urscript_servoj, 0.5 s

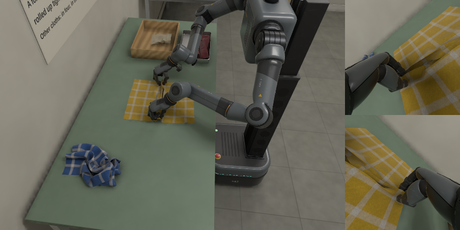R joints 51 32 -81 101 17 -73 89, 538 31 17, 0 1 -100, 100 5 0, 6, tips 17 32 124, 24 55 125, 6 55 125, -13 40 67. L joints 2 54 -29 115 18 -58 50, 526 290 17, 1 1 -100, -100 -5 -1, 7, tips 16 -33 124, 24 -53 125, 6 -58 124, -13 -40 66. Torso joints 668. Base. Camera 391 1151 963, 5 -68 -73, -100 -8 1
servoj([0.8858, 0.5500, -1.4070, 1.7572, 0.2953, -1.2803, 1.5463]) # right
rq_move(238) # right
set_thumb([0.017, 0.032, 0.124]) # right
set_index([0.024, 0.055, 0.125]) # right
set_middle([0.006, 0.055, 0.125]) # right
set_ring([-0.013, 0.040, 0.067]) # right
servoj([0.0319, 0.9481, -0.5123, 2.0074, 0.3209, -1.0133, 0.8709]) # left
rq_move(237) # left
set_thumb([0.016, -0.033, 0.124]) # left
set_index([0.024, -0.053, 0.125]) # left
set_middle([0.006, -0.058, 0.124]) # left
set_ring([-0.013, -0.040, 0.066]) # left
set_torso([0.668])
set_base([0.000, 0.000, 0.0000])

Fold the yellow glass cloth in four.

servoj([0.8847, 0.5482, -1.4100, 1.7497, 0.2937, -1.2767, 1.5467]) # right
rq_move(255) # right
set_thumb([0.017, 0.043, 0.122]) # right
set_index([0.023, 0.046, 0.123]) # right
set_middle([0.006, 0.047, 0.124]) # right
set_ring([-0.013, 0.040, 0.066]) # right
servoj([0.0340, 0.9458, -0.5153, 2.0007, 0.3226, -1.0117, 0.8693]) # left
rq_move(255) # left
set_thumb([0.017, -0.036, 0.123]) # left
set_index([0.024, -0.047, 0.124]) # left
set_middle([0.006, -0.050, 0.124]) # left
set_base([0.000, 0.000, 0.0003])
